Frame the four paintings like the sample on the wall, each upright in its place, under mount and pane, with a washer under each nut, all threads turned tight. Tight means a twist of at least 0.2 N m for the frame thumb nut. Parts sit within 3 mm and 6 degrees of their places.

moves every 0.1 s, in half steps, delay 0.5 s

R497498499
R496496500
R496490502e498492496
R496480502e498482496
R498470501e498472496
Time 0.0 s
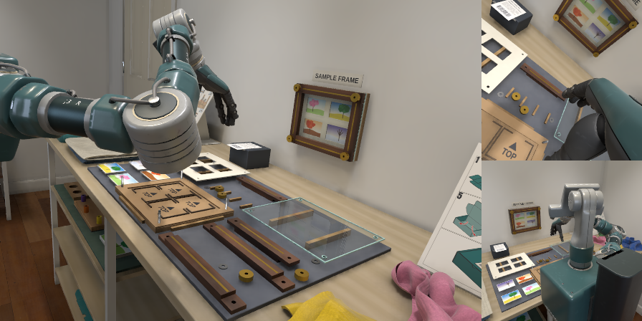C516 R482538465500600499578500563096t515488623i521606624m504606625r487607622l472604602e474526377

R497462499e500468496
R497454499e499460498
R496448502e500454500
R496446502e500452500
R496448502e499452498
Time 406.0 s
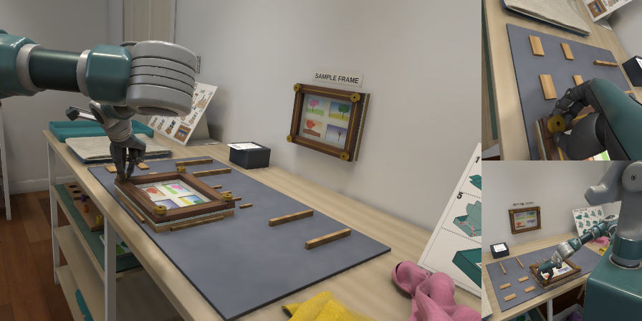C516 R428582475500600500511500599011t509535622i525564625m504559622r490543556l478542551e471510386

Rt516525489
R494498501500502500500t517525489
R492498502500516500500m500495498
R491500500500532500500
R490500502500540500500
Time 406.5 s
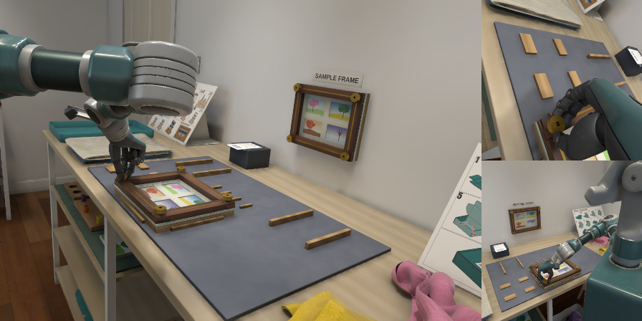C516 R428581475500600500518500598012t510534622i524564625m505559623r490543556l478542551e471510387

R490498502500542500500
R490498502500542500500e500502547
R490500502500540500500t518526489e497502550
R491498504500540500500e495502551
R491498504498538501500e495504546
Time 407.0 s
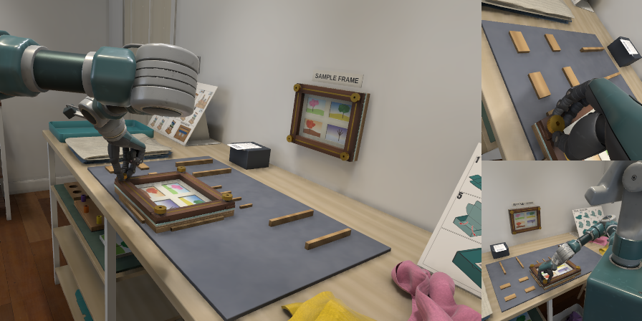C516 R428581475500600500531500595013t511534623i524565625m505559623r490543556l478542551e471510390

R488500503498526501500e497502535
Rt518524489i498483494m500498499
R487498506
Rt517522490m500499500
hold
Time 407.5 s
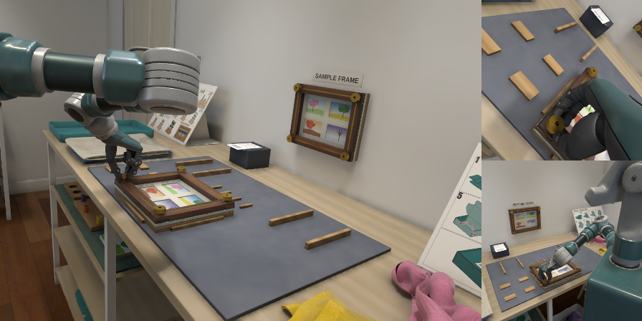C516 R428581475501600500563499578011t511535623i523565625m505558622r490543556l478542551e471511401

hold
R496498500500500500500
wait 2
R493500503t516521491m501497498
Rt512519492i498485494
Rt507509498i499493498m500499500
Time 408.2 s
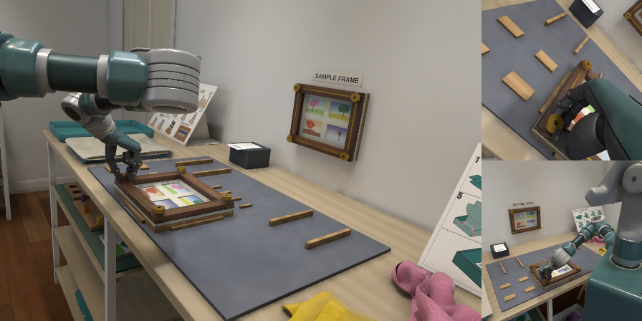C516 R428581475501600500569500573010t511535622i523565625m505557622r490543556l478542551e470511405

Rt500499500i500501500m500502501
Rm500503501
Rt501499500i500502500m499504501
Rt502498500i500502500m499505501
Rt502497500i500504500m499506501
Rt504488501i500509500m500514502r500498504l501498502
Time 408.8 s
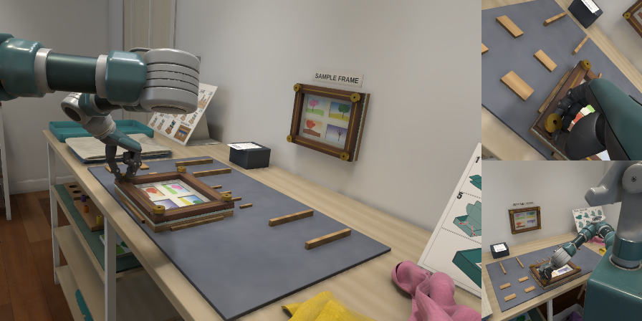C516 R428582475501600500569499572009t512535623i524565625m506554621r490543556l478542551e470512404

Rt505487501i500506500m501513502r500499503l501497503
Ri500502500r500498507l500499504
Rt501497500m501503501r500500504l500499503
Rt500501500m501501501r500500504
Rr500500502l500500502
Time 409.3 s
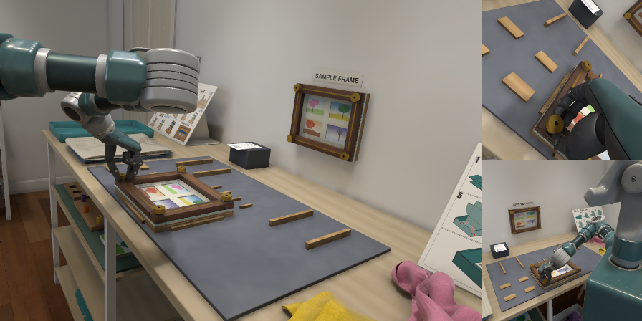C516 R428581475501600500569499572018t511531623i524568625m505560622r490543556l478542551e470512405

Rr500500502l501500502
hold
Rr500499502l500500502
R497498499l500500502
R494486501
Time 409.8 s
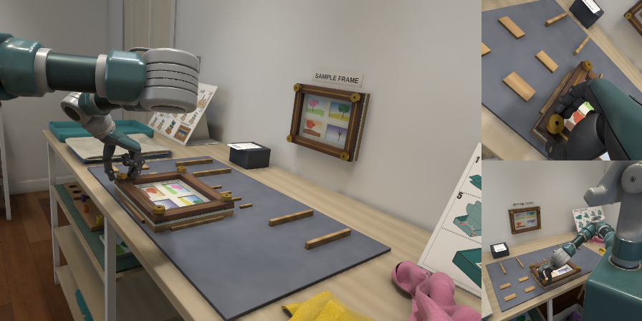C516 R427582475501600500569500573038t515520624i524573625m506573625r490541563l478539556e470511404

R491472504501498502500
R489466505501488502500
R495470503500474500500
R498480501500458500500
R501490502500448500500
R500498500500442500500e503492432
R500500500500440500500
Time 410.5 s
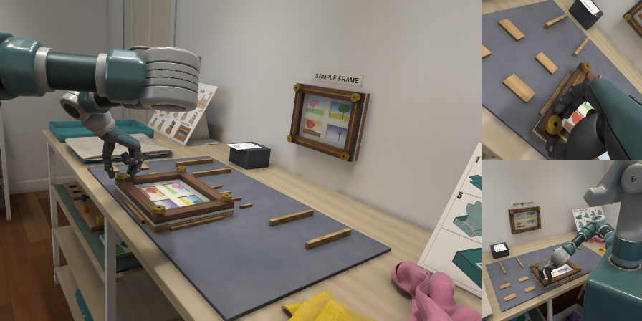C516 R427579475500600500568500573038t515520624i524573625m506573625r490540566l479539559e470511404

R501498502502440499500
R500500500502440499500
R500498500500440500500
R500498500500438500500
R501498502500438500500
